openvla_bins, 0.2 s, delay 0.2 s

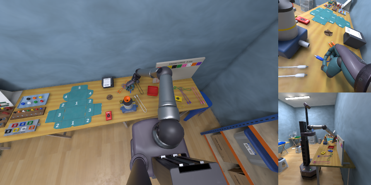R -97 -17 1024, 5 76 65, -99 12 -6, 0, tips 18 39 106, 20 50 107, 7 45 63, -10 42 56, -22 42 51. Base. Camera 901, 0 -51 -86

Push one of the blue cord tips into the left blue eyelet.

125 104 99 146 150 149 0 128 128 128 128 128 128 128 128 128 127 129 128 128 129 128 128 128 128
